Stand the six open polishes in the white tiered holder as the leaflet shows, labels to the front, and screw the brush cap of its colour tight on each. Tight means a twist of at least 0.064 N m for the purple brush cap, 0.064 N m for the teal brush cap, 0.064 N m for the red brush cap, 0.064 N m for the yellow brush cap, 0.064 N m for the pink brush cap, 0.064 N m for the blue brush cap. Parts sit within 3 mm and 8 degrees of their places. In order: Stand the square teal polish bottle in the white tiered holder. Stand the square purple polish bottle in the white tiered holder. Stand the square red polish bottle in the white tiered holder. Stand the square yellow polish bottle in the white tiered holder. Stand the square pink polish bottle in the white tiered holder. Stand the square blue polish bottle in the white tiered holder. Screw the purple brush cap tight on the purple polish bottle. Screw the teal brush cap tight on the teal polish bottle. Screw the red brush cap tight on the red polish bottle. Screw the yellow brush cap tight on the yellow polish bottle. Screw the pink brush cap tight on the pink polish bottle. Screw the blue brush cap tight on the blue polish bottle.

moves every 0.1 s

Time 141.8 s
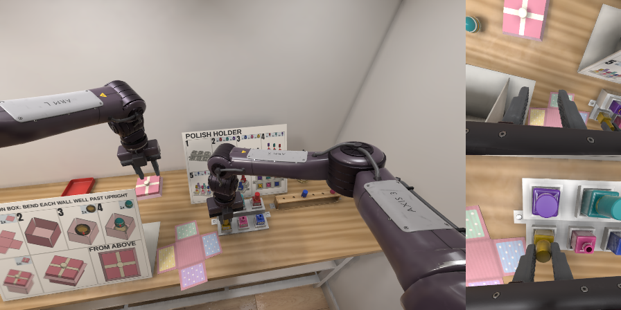C543 R494659335500600500596500527020e561568313 L430624358500600500595500531040e411532287

R501500499500509500500
hold
hold
R500499499500500500514
hold
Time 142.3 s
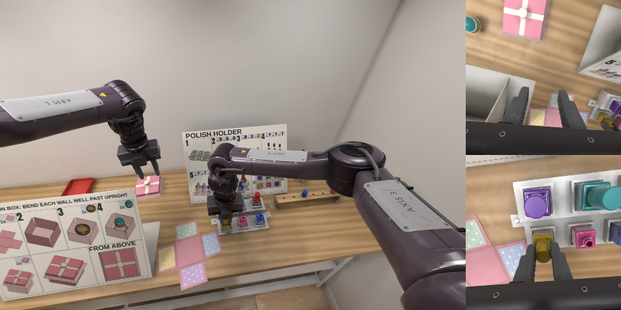C543 R494659336500600500599500513020e561568313 L430623358500600500595500531040e411532287

hold
hold
R501500499
hold
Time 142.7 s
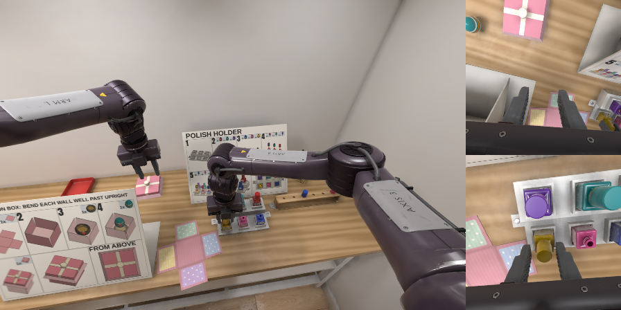C543 R494659336500600500599500513034e561568313 L430623358500600500595500531040e411532287

hold
hold
hold
R501487499e499490502
R503475500500497500500e500476504
